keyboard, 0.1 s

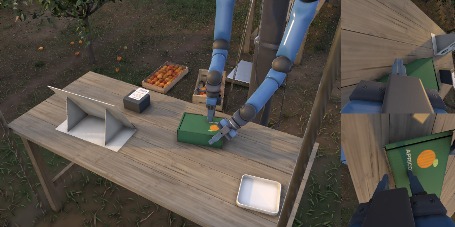R 179 1034 1303, -4 99 -14, -27 -15 -95, 53. L 166 1051 1127, -74 64 -18, -59 -51 62, 0. Base. Camera 1120, -2 61 79, 100 3 0

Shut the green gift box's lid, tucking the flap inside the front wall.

R> r8 x1 L> d1 r1
